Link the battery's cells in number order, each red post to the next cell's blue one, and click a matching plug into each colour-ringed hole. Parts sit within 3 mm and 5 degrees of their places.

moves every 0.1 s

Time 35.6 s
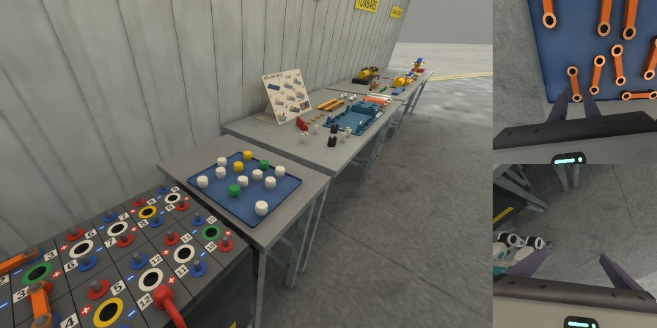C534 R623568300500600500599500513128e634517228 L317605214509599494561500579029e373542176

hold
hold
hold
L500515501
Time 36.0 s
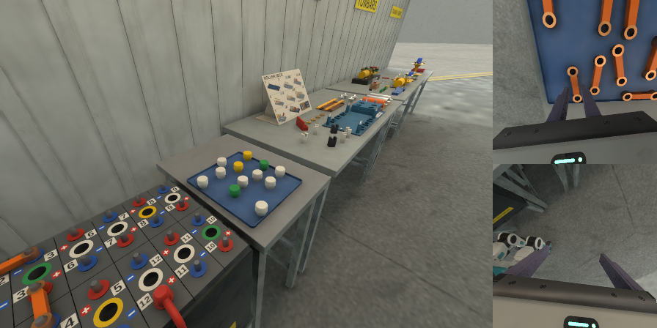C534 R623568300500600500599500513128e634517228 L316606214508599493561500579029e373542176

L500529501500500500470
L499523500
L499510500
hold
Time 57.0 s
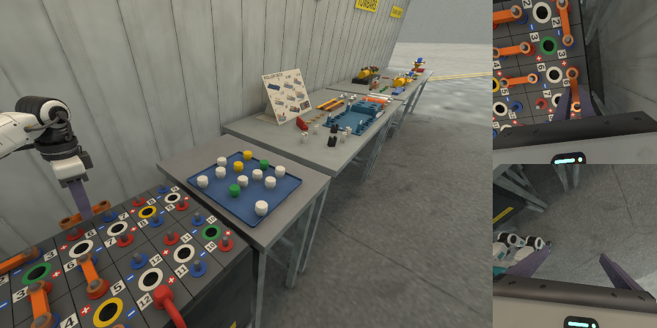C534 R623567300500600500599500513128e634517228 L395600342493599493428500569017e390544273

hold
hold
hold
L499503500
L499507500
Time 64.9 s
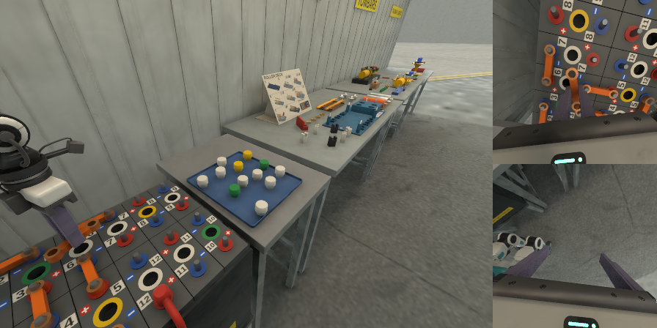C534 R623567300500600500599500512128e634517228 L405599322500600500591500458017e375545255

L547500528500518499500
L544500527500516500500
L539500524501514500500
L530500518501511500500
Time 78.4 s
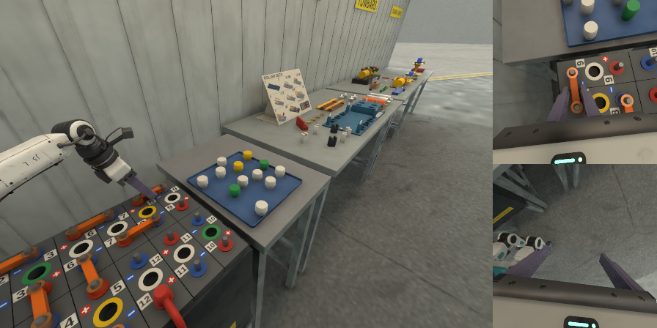C534 R623567300500600500599500513128e634517228 L423609372528591529573500431029e396550278

L500491500
L499481498500499500500
L491476488499494501500
L481479475498489502500
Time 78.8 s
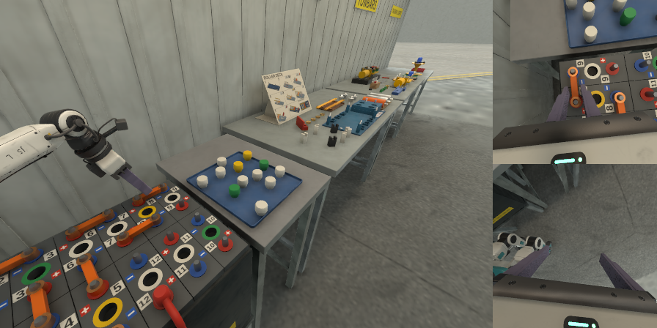C534 R623567300500600500599500512128e633517228 L420601369525592530577500436029e393547276

L474486465497485503500
L470495459496484502500
L469499457495484502500
L468500456495483502500
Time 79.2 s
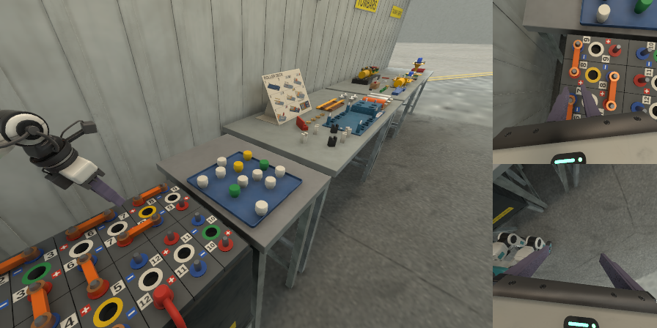C534 R623567300500600500599500512128e634517228 L407599351514594530590501456029e379545261

L469500456495483501500
L468500456495484501500
L468500457495484501500
L468500457495483501500
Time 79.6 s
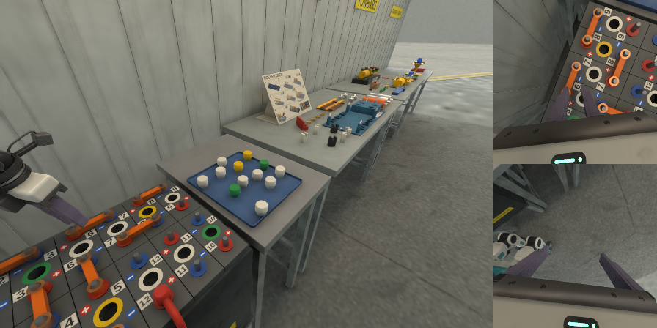C534 R623567300500600500599500512128e634517228 L393599332505596527598500480029e369543245

L468500457494483501500
L468500457494483500500
L469500457495483500500
L469500456495484500500
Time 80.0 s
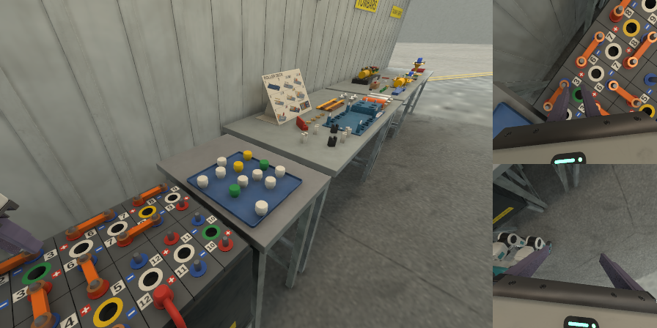C534 R623567300500600500599500513128e634517228 L379598313498598520600500506029e364543229

L468500456495484499500
L468501457495483499500
L468501457494483499500
L469500457495484499500
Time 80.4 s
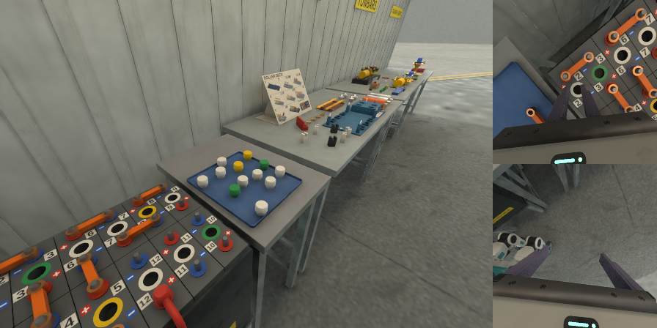C534 R623567300500600500599500513128e634517228 L365599295496599512595500531029e363541214

L469500457495484498500
L469500458495483498500
L468503458495483498500
L469507459496484498500e505500474
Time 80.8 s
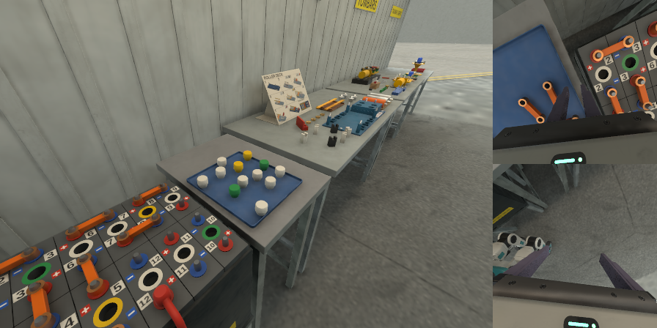C534 R623567300500600500599500513128e634517228 L351599276497600505584500554029e364540200

L472510461496485498500e505501477
L475511466497486498500e504500481
L481509474498489498500e503500487
L487508483498493499500
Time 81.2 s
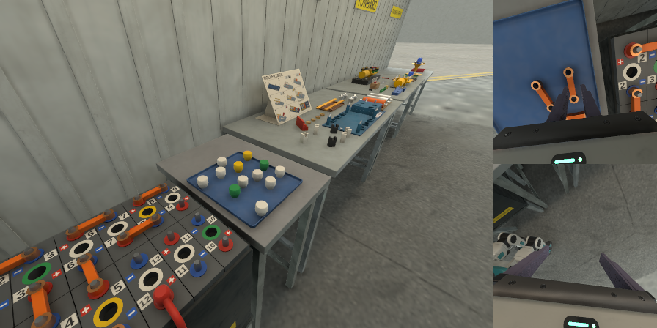C534 R623567300500600500599500512128e634517228 L342604263500600501573499568029e366540192

L493507491
L497505497
L500503500
hold
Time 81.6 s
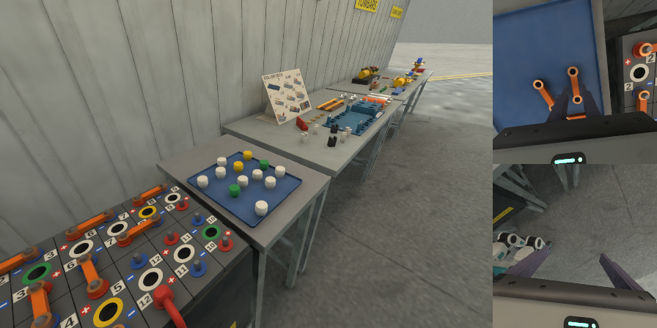C534 R623567300500600500599500513128e634517228 L341606262500600500572500569029e366540191

hold
hold
L500515500
L500529501500500500471
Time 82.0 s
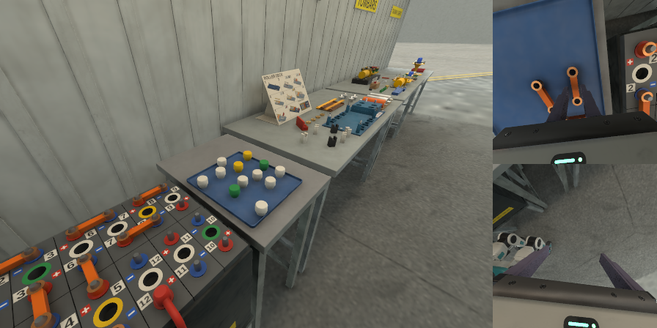C534 R623567300500600500599500513128e633517228 L341610262500600500572500569029e366540191

L500524501
L500510500
hold
hold
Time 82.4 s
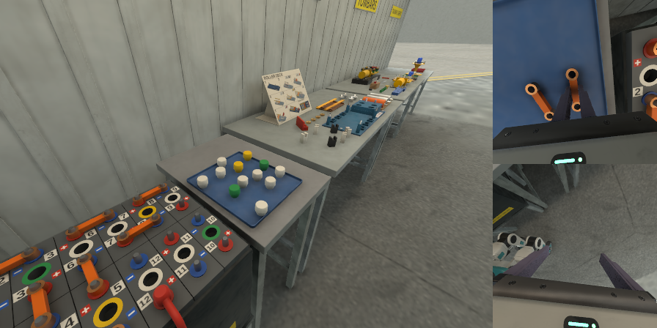C534 R623567300500600500599500513128e634517228 L341615262500600500572500569017e366540191

L500500500
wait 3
L500491500
L501480501
L507469506
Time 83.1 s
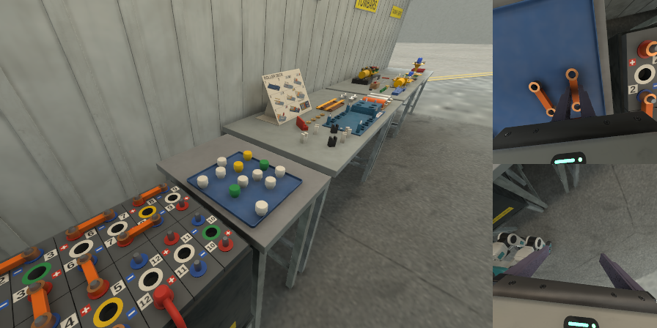C534 R623567300500600500599500512128e634517228 L341609262500600500572500569017e366540191

L516465513500499500500
L528473522
L537485530
L542494533
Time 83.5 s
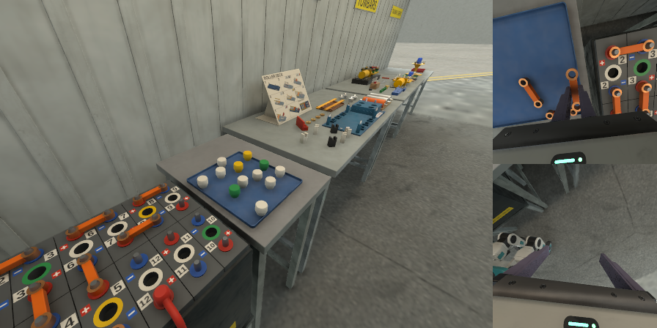C534 R623567300500600500599500513128e634517228 L354599272499600500571501570017e365540197

L543499533
L543500533
L543500534500499499500
L543500534
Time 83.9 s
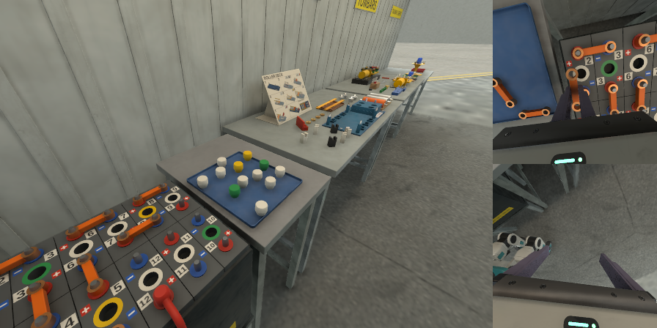C534 R623567300500600500599500513128e634517228 L373599287500600499571501571017e363541211

L543500533
Re500500500 L543500533501500500500e503500540
L542500533e506498542
L542499534e509499544
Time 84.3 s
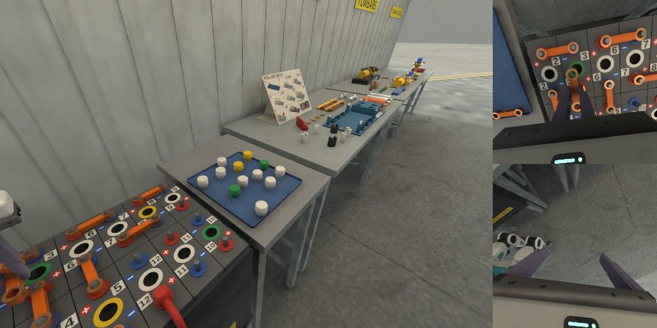C534 R623567300500600500599500512128e634517228 L392599301499600499571501571017e364542230

L543500534500499499500
L543500534
L542499533
L542499533
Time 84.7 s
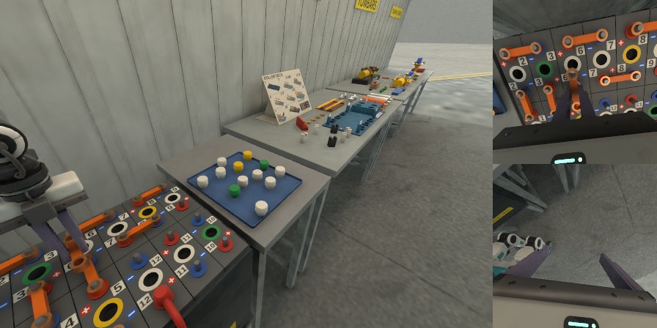C534 R623568300500600500599500513128e634517228 L411600316500600499570501571017e371543250

L543499534
L543500534501499500500
L542500533
L542500533e534496536
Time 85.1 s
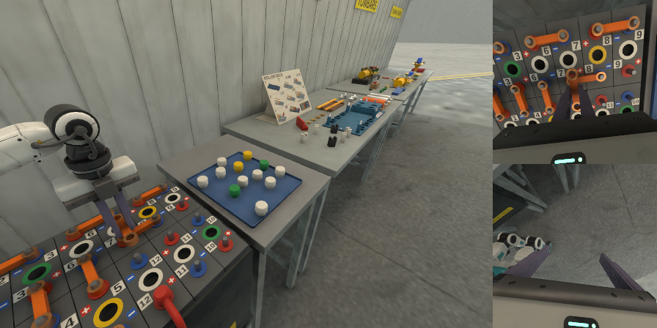C534 R623568300500600500599500513128e634517228 L429600330500600499569501572017e384543268

L543499533e538495535
L543499533e542495532
L542500533
L539500531501499500500
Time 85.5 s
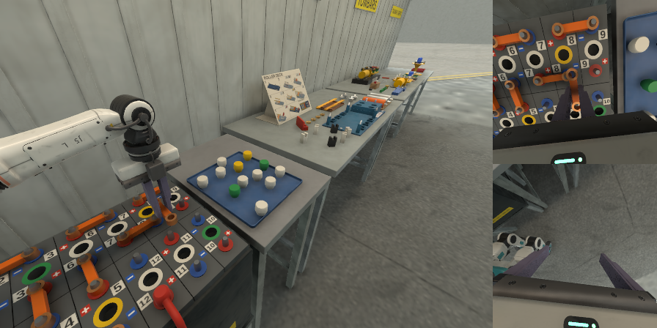C534 R623567300500600500599500512128e634517228 L448599344500600499569501572017e403541282

L535500528
L527500522
L518501515
L508503508
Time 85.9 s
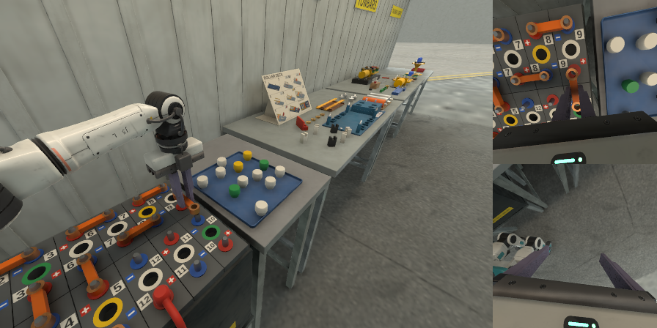C534 R623567300500600500599500512128e634517228 L459600352500600499569501573017e419540289

L502505503
L500504500
hold
hold
L500503499
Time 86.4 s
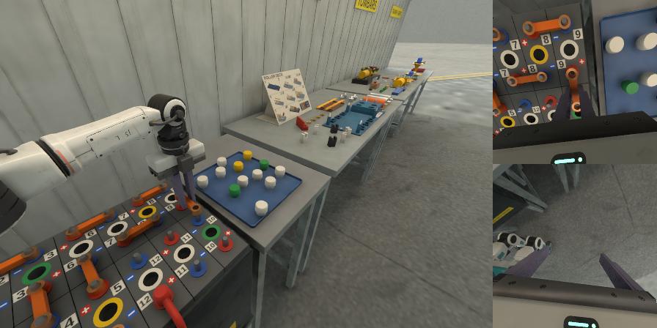C534 R623567300500600500599500512128e634517228 L459601353500600500569500573017e420540289

L500508499
L500514500
L500517500
L500516500
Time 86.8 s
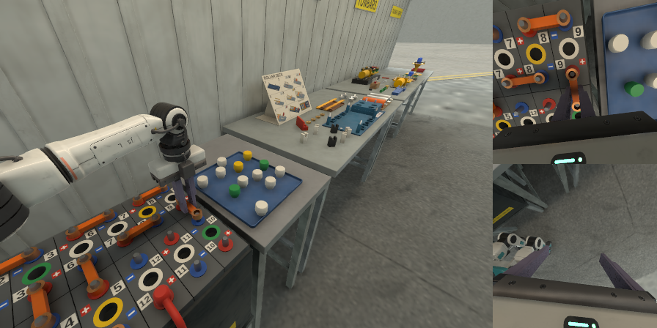C534 R623567300500600500599500512128e634517228 L459607353500600500569500573017e419543289

L499513500500500500512
L499507500
L500502500
hold
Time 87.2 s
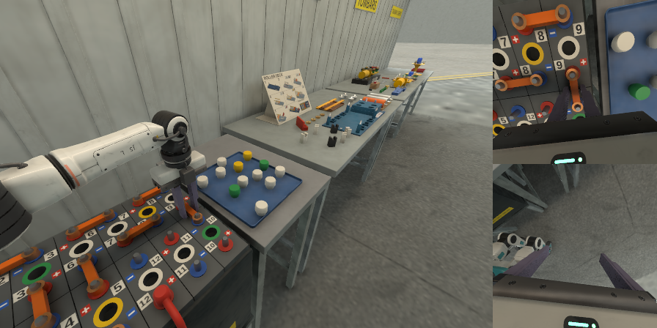C534 R623567300500600500599500513128e634517228 L459610353500600500569500573029e419545289

hold
hold
L500490500
L498481498
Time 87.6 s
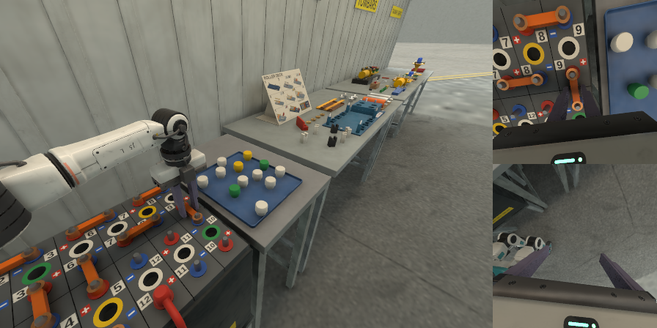C534 R623567300500600500599500513128e634517228 L459608353500600500569500572029e419544289

L489477490500499500500
L478479481500498500500
L467486473
L462494468500498500500
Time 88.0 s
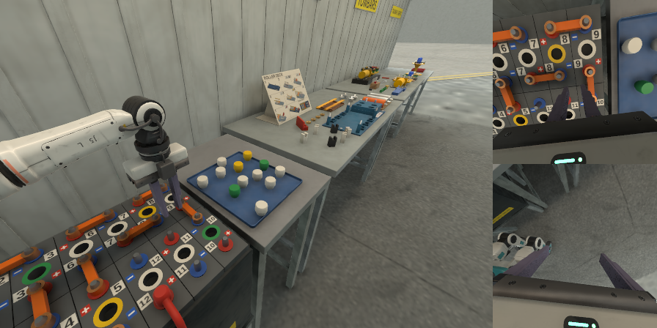C534 R623567300500600500599500512128e634517228 L448600344500600501567500574029e407541284

L460499466499497500500
L460500465
L460501465499498500500
L460501465499497500500
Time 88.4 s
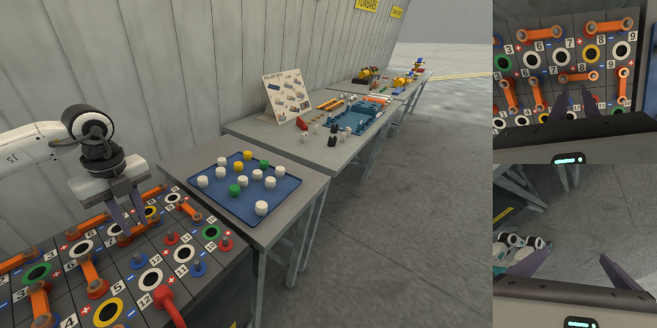C534 R623567300500600500599500512128e634517228 L430600329500600501564500576029e387542271

L460500465
L460500465499498500500
L459500466499498500500
L459500466499497500500
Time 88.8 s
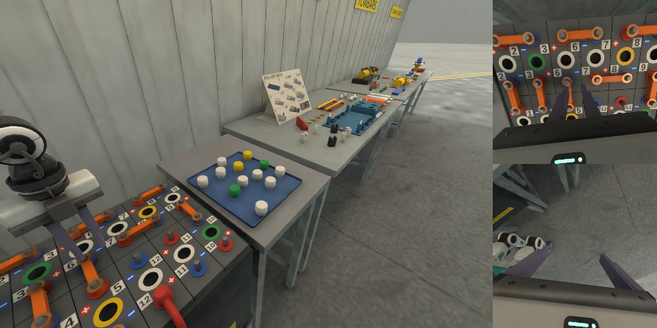C534 R623567300500600500599500512128e634517228 L412600314500600501562500579029e373543253

L460500466
L461500466499498500500
L460500466499498500500
L460500466499497500500
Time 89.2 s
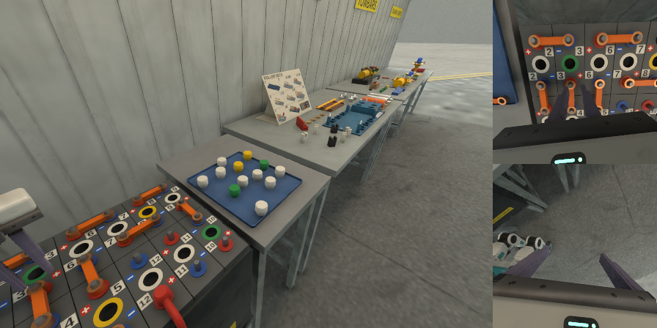C534 R623567300500600500599500513128e634517228 L395600299500600500559500581029e365543233

L460500466
L460500466500498500500
L460500465500497501500
L460500465
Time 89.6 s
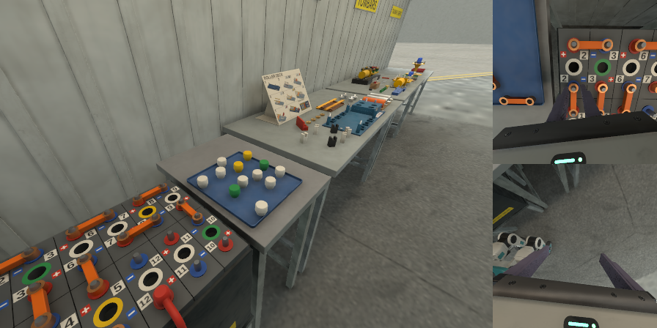C534 R623567300500600500599500513128e634517228 L377600284500600501556500583029e363541213

L460500466499498500500
L460500467499497500500
L459500466e506498467
L460500466500498500500e507501468
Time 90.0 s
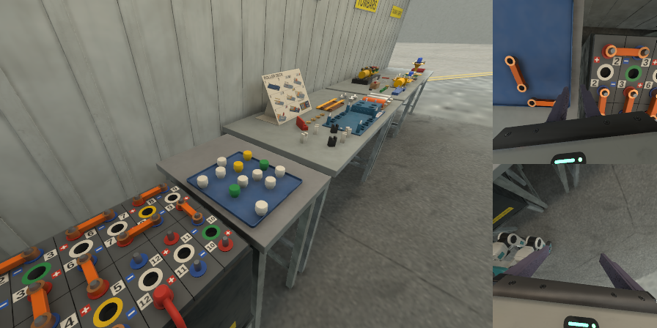C534 R623567300500600500599500513128e634517228 L360600269500600500553500585029e365540197

L460500466500497500500
L460500466
L460502465499498501500
L460503466499497501500
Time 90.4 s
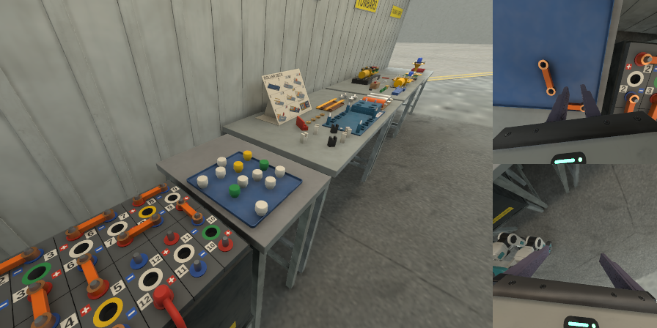C534 R623567300500600500599500512128e634517228 L342600255501600500550500587029e368539185

L463507469e506500486
L467509473500498501500e505502489
L475509479e503502493
L483507485
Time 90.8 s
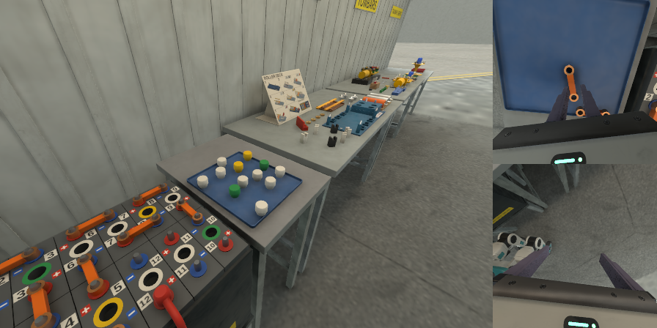C534 R623567300500600500599500512128e634517228 L330604244500600500548500588029e370540181

L492506493500499500500
L498505498
L500503500
L500501501
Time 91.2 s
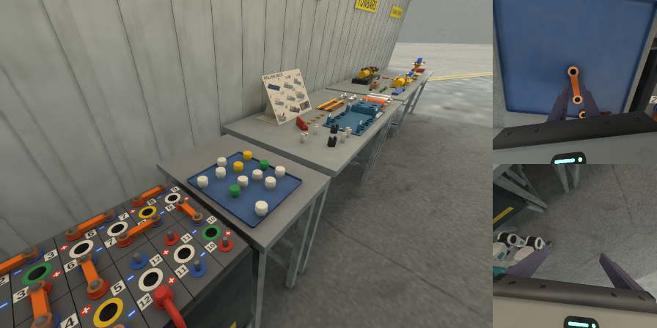C534 R623568300500600500599500513128e634517228 L328606243500600500547500588029e370540181

hold
hold
L500516501
L501529502500500501471
L501524501
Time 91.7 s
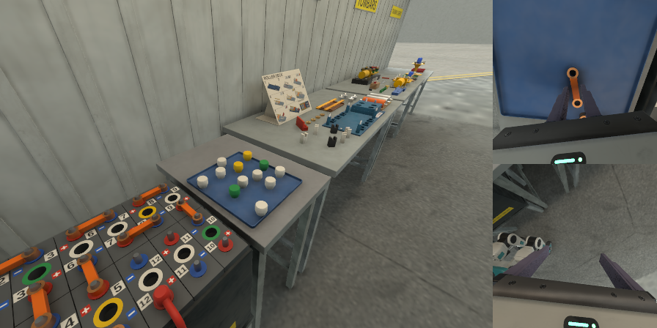C534 R623568300500600500599500513128e634517228 L328612243500600500547500588029e370540181

L500510500
hold
L500500500
hold
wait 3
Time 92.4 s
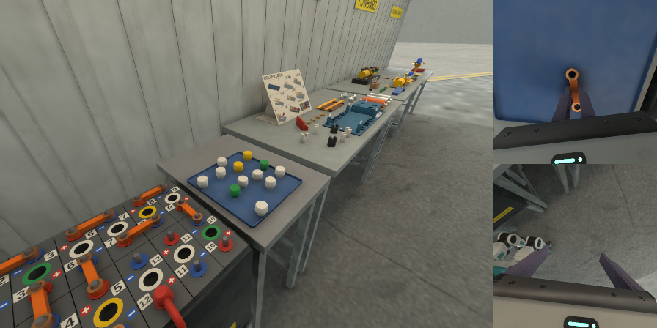C534 R623568300500600500599500513128e634517228 L328615243499600500547500588017e370540181

L500491500
L502480501500501500500
L509470504500506500500
L517466509500511500500e501502498
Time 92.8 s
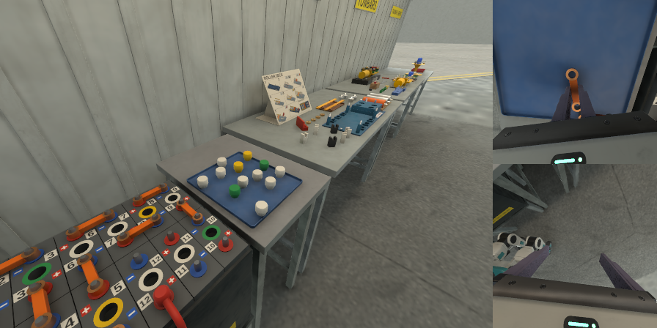C534 R623567300500600500599500512128e634517228 L330607244499600500550500586017e371539180

L530473515500514499500e500503500
L541485521499515499500e498502504
L547494523499516500500e497502506
L548498524500516499500
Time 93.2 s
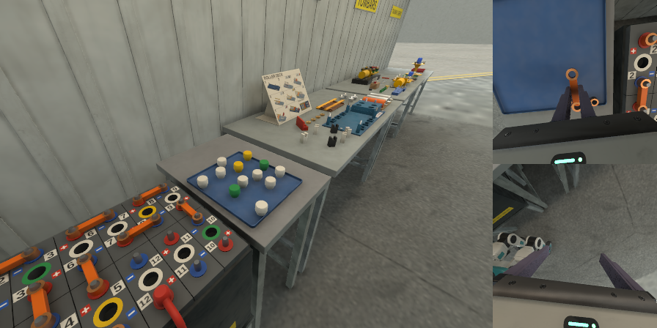C534 R623567300500600500599500512128e634517228 L346599252499600499568501573017e370540181

L548500524500516499500
L548501524500516499500
L548500525500516499500
L548500524500516499500
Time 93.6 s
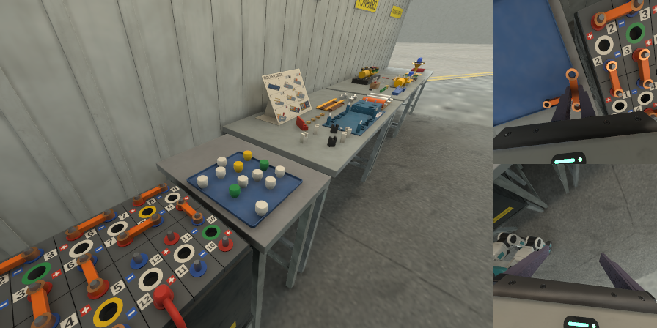C534 R623567300500600500599500512128e634517228 L367599262499600499584501554017e367539188

L548500524500516499500
L547500524501516499500
L547500524501516499500
L548500524500516499500
